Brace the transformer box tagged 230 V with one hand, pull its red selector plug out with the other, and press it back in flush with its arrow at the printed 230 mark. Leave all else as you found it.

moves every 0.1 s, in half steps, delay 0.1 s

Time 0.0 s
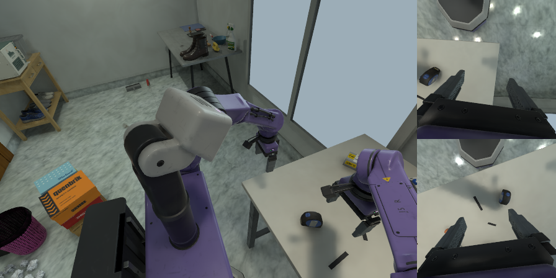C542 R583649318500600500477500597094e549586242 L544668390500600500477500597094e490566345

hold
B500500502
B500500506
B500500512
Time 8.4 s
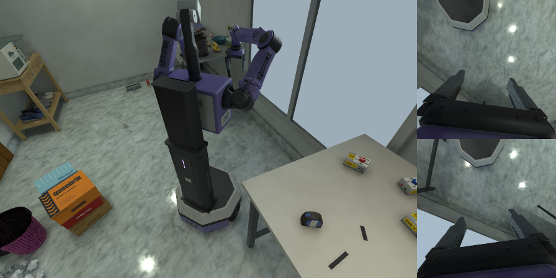C542 R539649579500600500416500554094e566586499 L460668602500600500415500553094e451567529

R497498497 B544498468
L497498497 B539498471
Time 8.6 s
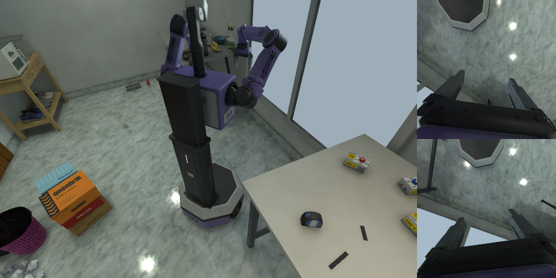C542 R549649583500600500418500558094e572586502 L472668610500600500418500558094e460567539

B533498475
B527499482
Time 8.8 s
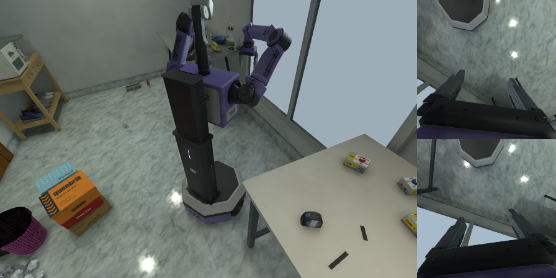C542 R558649585500600500421500562094e578586504 L483668617500600500421500562094e467567546

R496498498 L496498498 B522499487
B517499491
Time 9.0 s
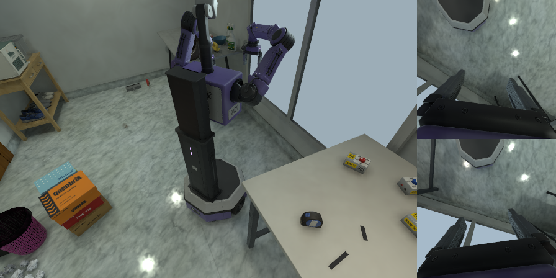C542 R564649587500600500423500564094e582586505 L489668620500600500423500564094e473567551

B511499493
L499500498
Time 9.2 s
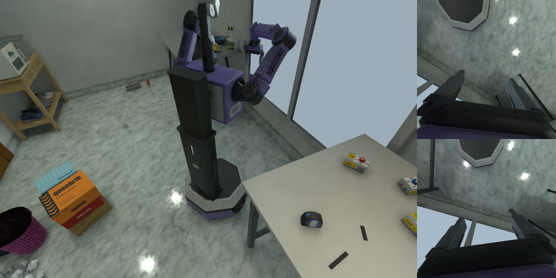C542 R567649589500600500424500565094e584586507 L493668623500600500424500565094e476566554

R499498498 B501499496
B502499491
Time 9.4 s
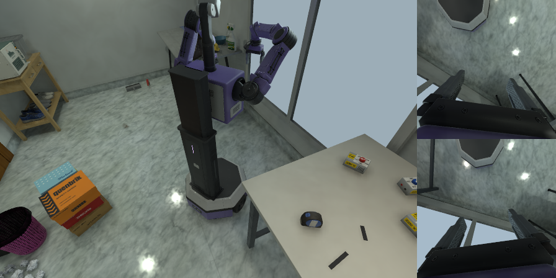C542 R568649590500600500424500565094e585586508 L493668624500600500424500565094e477566555

B504499482
B506499476
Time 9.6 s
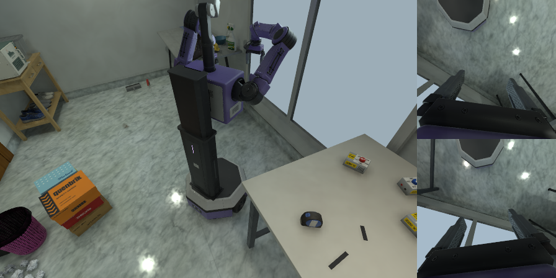C542 R568648588500600500425500566094e585586507 L494667623500600500425500566094e478566555

R506502500 B508499471
B511499467
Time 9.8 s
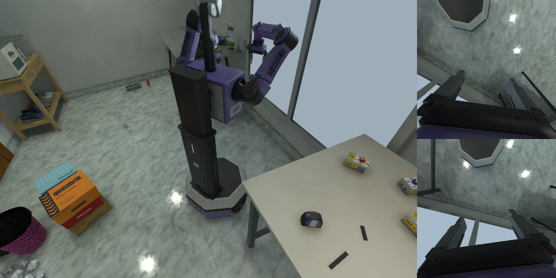C542 R573649586500600500427500569094e586586505 L501668624500600500427500569094e480566556

L502500499 B512499462
B514499456
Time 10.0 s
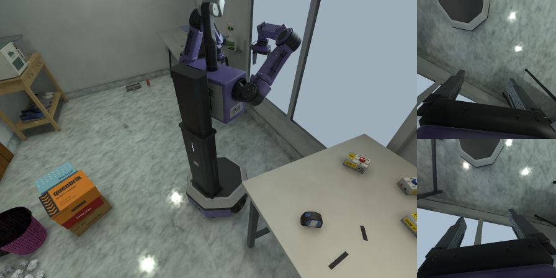C542 R579649583500600500431500572094e588586501 L509668625500600500431500572094e484566558

B515499450
B517499445
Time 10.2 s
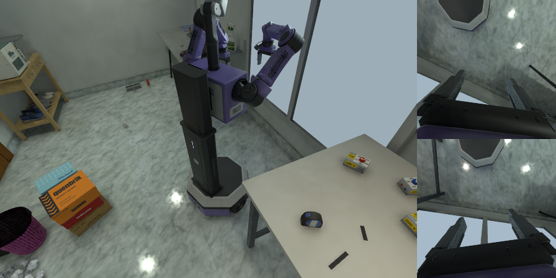C542 R589649577500600500438500578094e591586494 L522668625500600500438500578094e494566561

B518498440
R502500499 B520498435
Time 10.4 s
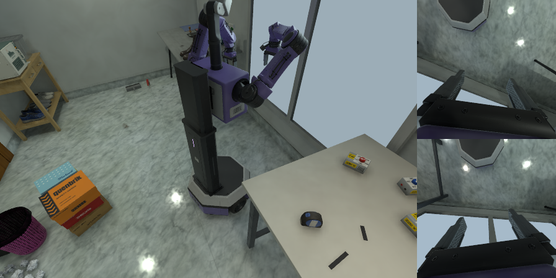C542 R595649573500600500443500582094e592586491 L532668624500600500443500582094e497567562

B521498431
B522498429
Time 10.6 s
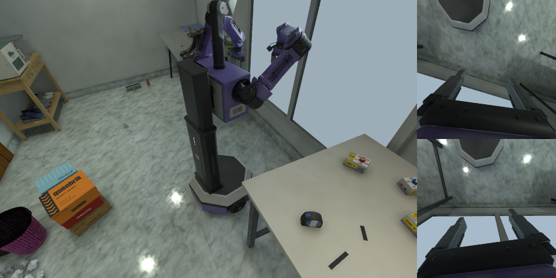C542 R608649562500600500453500589094e594586480 L551668621500600500453500588094e511567564

L502500499 B523498424
R500500497 B524498422
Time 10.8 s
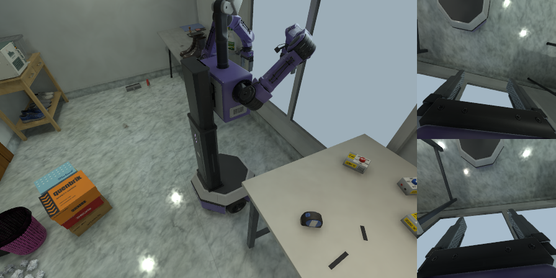C542 R615649554500600500461500592094e594586475 L564668618500600500461500592094e516567564

B525498419
B525498418
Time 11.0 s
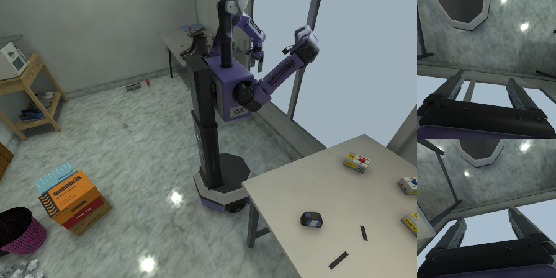C542 R626649539500600500475500597094e594586462 L585668609500600500475500597094e533567563

B526497416
B526497414
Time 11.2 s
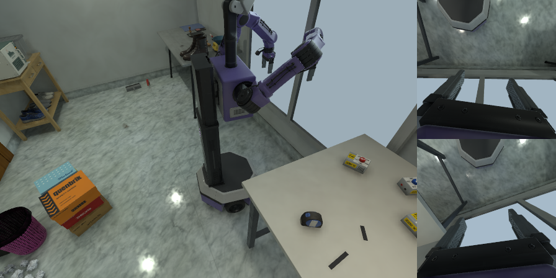C542 R632649528500600500484500599094e593586457 L598668603500600500484500599094e538567562

B527497414
B526497415
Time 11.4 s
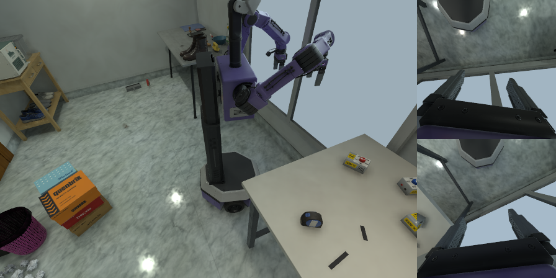C542 R639649512500600500498500600094e590586447 L615668591500600500497500600094e550567558

B526497415
B526497416
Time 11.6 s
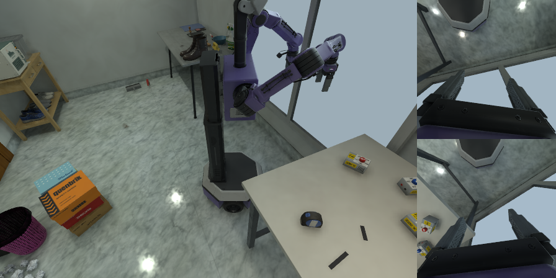C542 R643649496500600500511500599094e587586438 L629668577500600500510500599094e561567553

L499498498 B526498418
B525498420
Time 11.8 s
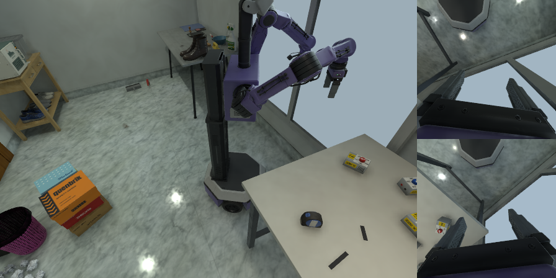C542 R645649480500600500523500597094e582586429 L642668562500600500523500597094e571567547

B524498420
B524498421
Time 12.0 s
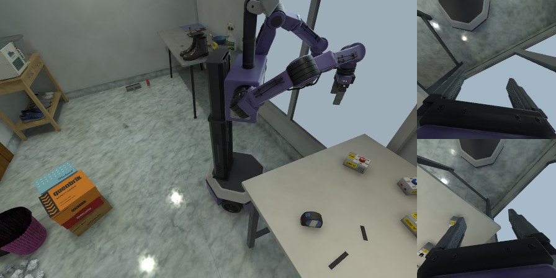C542 R646649465500600500535500594094e577586422 L652668546500600500535500594094e580567540

B523498425
B522498429
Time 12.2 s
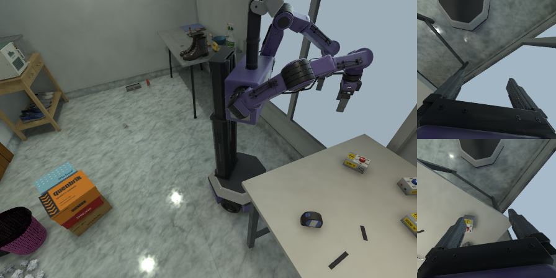C542 R643649446500600500548500588094e567586412 L662668526500600500548500588094e591567528

B521498432
B520498436
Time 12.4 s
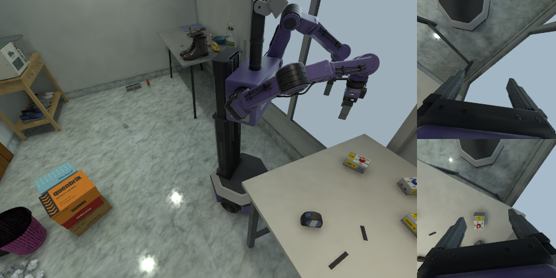C542 R641649436500600500555500584094e564586410 L666668515500600500554500584094e594567524

B518498440
B516498445
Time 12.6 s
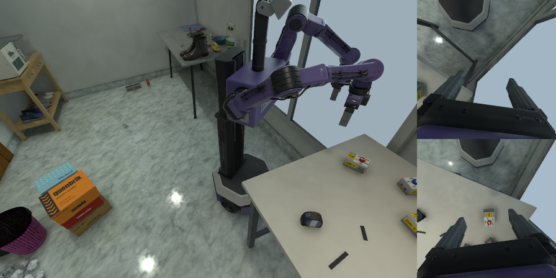C542 R637649425500600500562500578094e558586405 L669668500500600500562500578094e599567516

R500498503 L500498503 B515499450
B513499456
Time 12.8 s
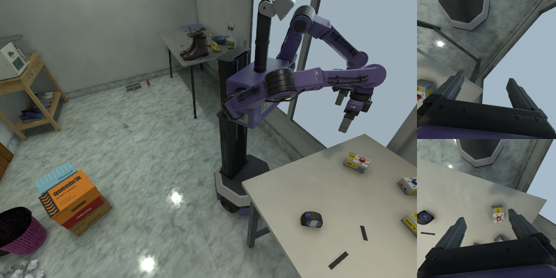C542 R633649415500600500568500573094e552586402 L671668488500600500568500573094e603567509

B512499461
L500500503 B510499465
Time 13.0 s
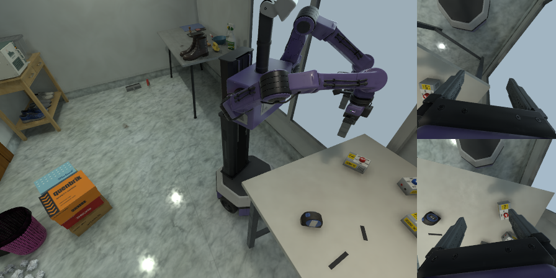C542 R630649409500600500573500569094e548586400 L672668479500600500573500569094e605567504

B508499471
B506499478
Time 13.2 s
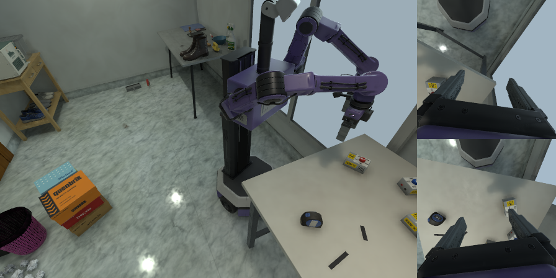C542 R627649403500600500576500565094e544586399 L672668471500600500576500565094e607566499

R500500503 L500500503 B504499483
R503500503 B503499489
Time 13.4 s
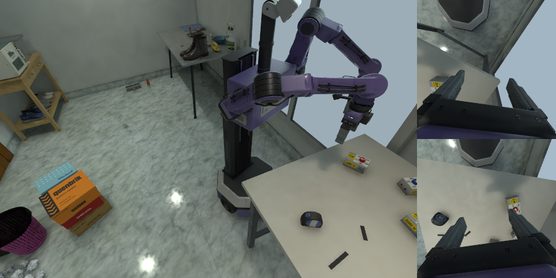C542 R625649400500600500578500563094e542586398 L672668467500600500578500563094e608566496

hold
hold
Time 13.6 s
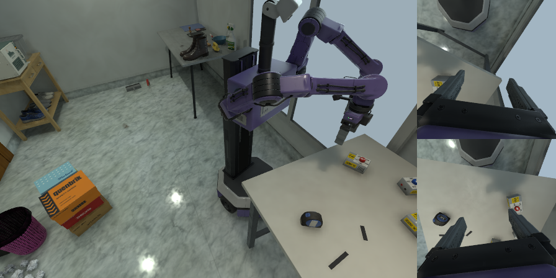C542 R624649399500600500578500562094e541586398 L672668466500600500578500562094e608566495

hold
hold
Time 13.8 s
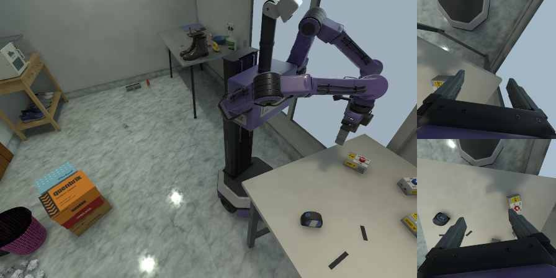C542 R625649399500600500578500562094e541586398 L672668466500600500578500562094e608566495

hold
L500500500
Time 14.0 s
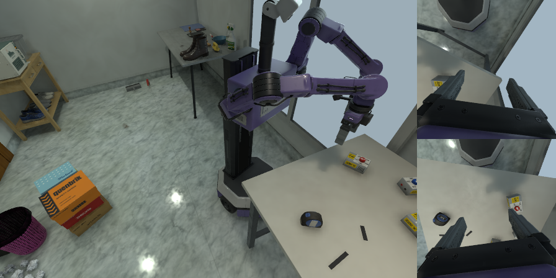C542 R624649399500600500578500562094e541586398 L672668466500600500578500562094e608566495

hold
hold
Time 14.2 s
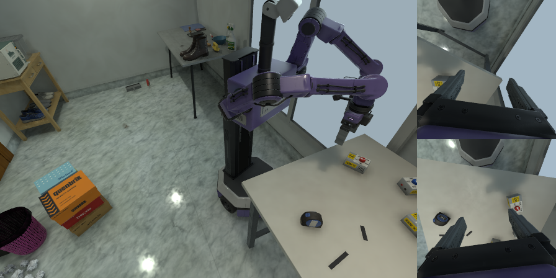C542 R624649399500600500578500562094e541586398 L672668465500600500578500562094e608566495

R500506506496500495500 L504502489503508497500e510500499 B500500500
R501514510491498492500 L508502472507518496491e521500497
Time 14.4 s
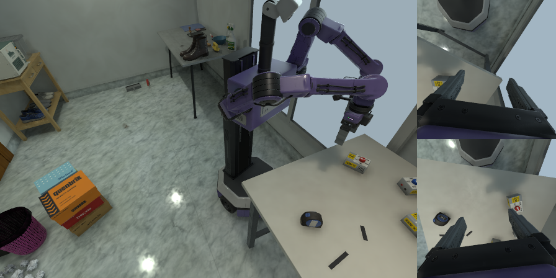C542 R624649399500600500578500562094e541586398 L672668466500600500578500562094e608566495

R509528519484496485500 L508506445513532494500e535504491
R519540526477496480500 L505508420518542493490e544510481
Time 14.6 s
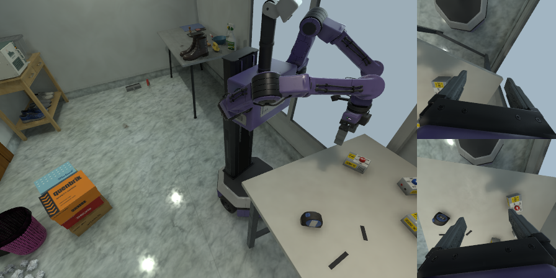C542 R624650400502600498578500562094e540586398 L673668463501600502581498558085e609566495

R532552534475496474500 L498512396520550493500e555518469
R540562540472496474500 L495512378522552495491e560526456
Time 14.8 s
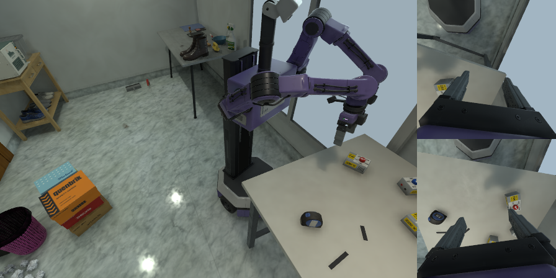C542 R626653402508599491577499563094e539585398 L673669457504600507588493548075e613567493

R546566545474494473500 L491512367523554496500e564536445
R550570546472494474500 L489514364523552496490e562548434
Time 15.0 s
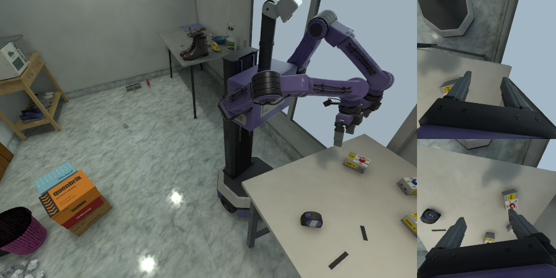C542 R629658405515597484577499564094e540585398 L673670447506599513594490534066e617569490

R553570544472494474500 L485514363524552498500e561558429
R556570544472494474500 L482514365524552498491e550572420
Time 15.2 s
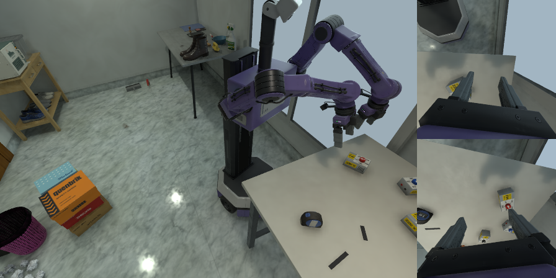C542 R633664409522595477576498565094e543585400 L672671437509598518597487519056e622572485

R558568543472494474500 L477514366526552499500e547584417
R561568540472496474500 L476516371527552501491e538598412
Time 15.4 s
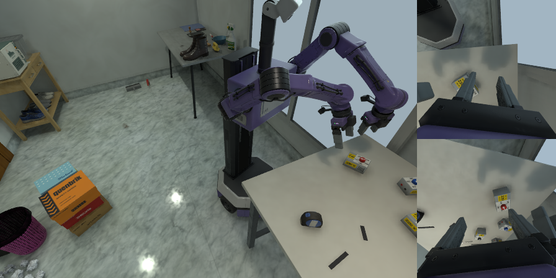C542 R639671413531590468574498567094e550585405 L670672423514596525599486500047e629581476

R560566530472496474500 L473522383527552503500e536606416
R561564519471496475500 L475530403528550505500e526612422
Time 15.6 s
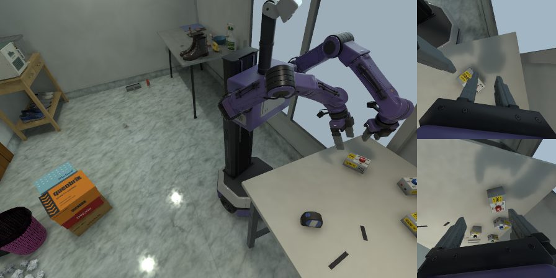C542 R642675415535586463574498567094e553586407 L669673415516594529598486489038e630585472

R555558503471496475500 L478538435529550506500e524604439
R552548492471496475500e557534541 L481544463531548508500e515590453
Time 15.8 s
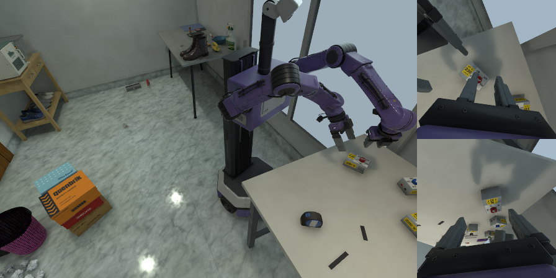C542 R647680416541580457573499568094e559587412 L667675408519592534596490474038e633593466

R544534486475496480500e545534525 L482540489528542508500e506560471
R537524484480496483500e533532511 L484532503521532506500
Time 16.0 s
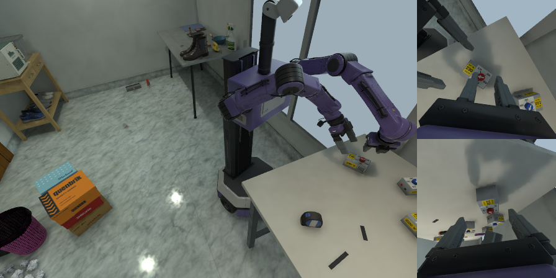C542 R651684416547574452572500569094e564590416 L665678405522589539592495461038e635601462

R525512489487498488500e521522506 L487520506514520504500
R512506492
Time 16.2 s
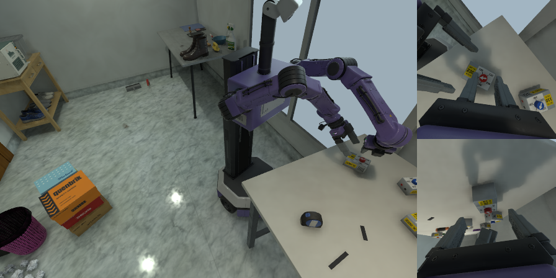C542 R654686414550569448572500570094e567592418 L664681405524587542588499453038e635605460

hold
hold
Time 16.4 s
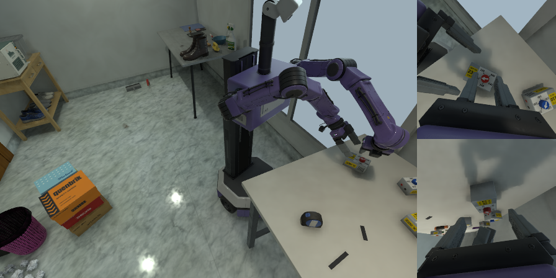C542 R655686414552567447572500570094e569594418 L663682405525587544587500450038e634606459

hold
hold
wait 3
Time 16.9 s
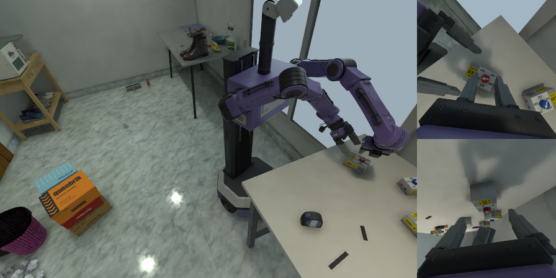C542 R655686414552567447571500570094e569594418 L663682405525587544587500450038e634606459

R503506497 L501508504
R506516495e507520486 L504518507
R512534490e513540475 L506534510
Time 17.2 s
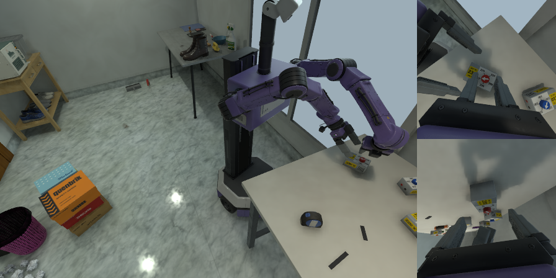C542 R655686414552567447572500570094e569594418 L663682406525587544587500450038e634606459

R517550486500498500500e517558464 L509546513
R520558480e518566463 L506550510
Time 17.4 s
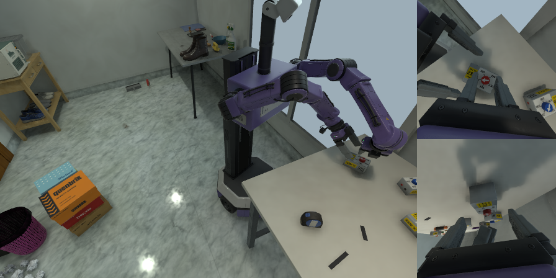C542 R656689413552567447572500570094e570596416 L664685407525587544587500450038e635606459

R523556478e516568463 L507544508
R522548476e511564467 L501534504
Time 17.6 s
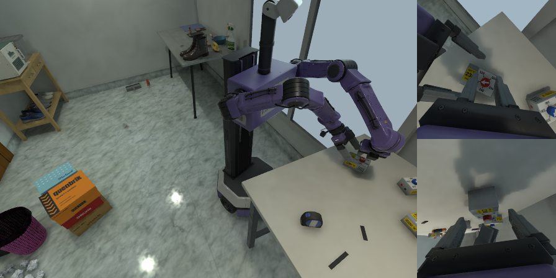C542 R658694411552567447571500570094e571601413 L665689407525586544587500450038e635608459

R521540479e510556475 L501524502
R517528483
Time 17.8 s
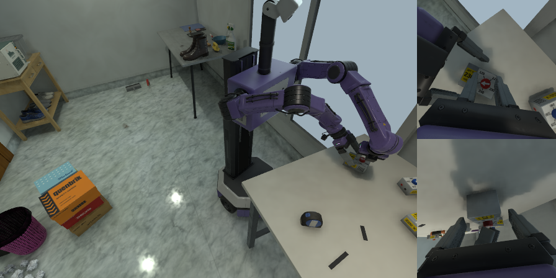C542 R660698410552567447571500570094e572607411 L665692408525587544587500450038e636609459

R512518487
hold
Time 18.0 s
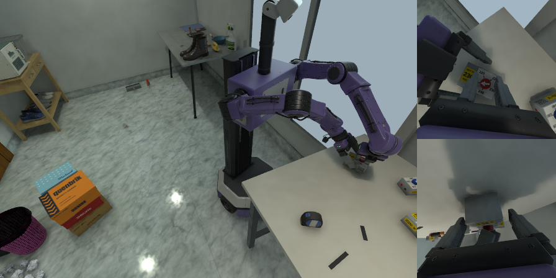C542 R661700408552567447571500570094e573611409 L665693408525587544587500450038e636610458

R503504497 L498500501
hold
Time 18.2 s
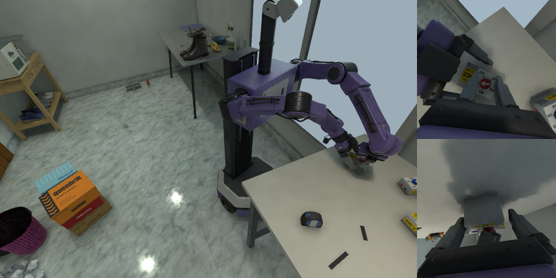C542 R662701407552567447571500571094e573612409 L665693408525587544587500450038e636610458

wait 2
R500500500500500500460
R500500500500500500460
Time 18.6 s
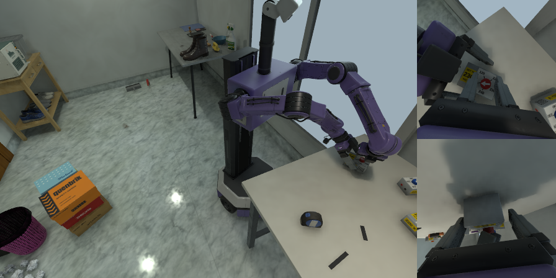C542 R662701407552567447571500571094e573612409 L665693408525587544587500450038e636610458

R500500500500500500460
R500500500500500500460
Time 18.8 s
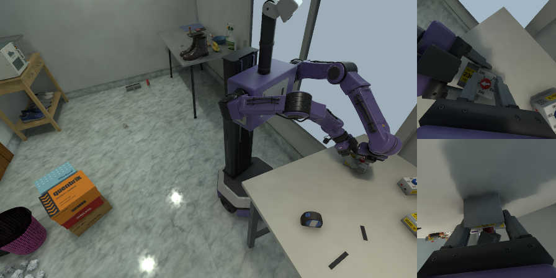C542 R662701407552567447571500571064e573612409 L665693408525587544587500450038e636610458

R500500500500500500490
R500500500500500500490
R500502500500500500490 L500500500500500500462
R500504500
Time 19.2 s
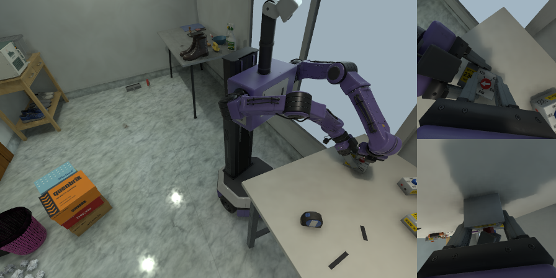C542 R662701407552567447571500571064e573612409 L665693408525587544587500450038e636610458

R500506500
hold
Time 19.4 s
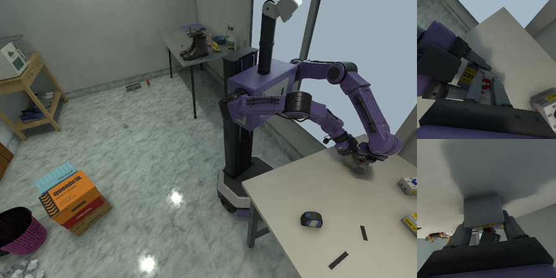C542 R662701407552567447571500571064e573612409 L665693408525587544587500450023e636610458

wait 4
L500496500
L500494500
L500488500
L500482500
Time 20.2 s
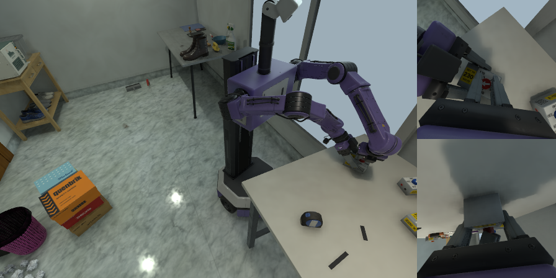C542 R662701407552567447571500571064e573612409 L665693408525587544587500450023e636610458

L500474500
L500468500500498500500
